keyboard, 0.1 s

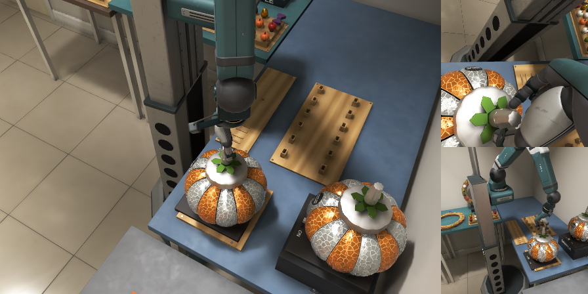R 14 729 547, 11 95 -29, -19 31 93, 20, tips 15 22 124, 15 72 125, 6 43 69. Base. Camera 978, 0 79 61, 100 0 0

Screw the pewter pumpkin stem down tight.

> i5 x6 thumb 0 2 0 index 1 -2 0
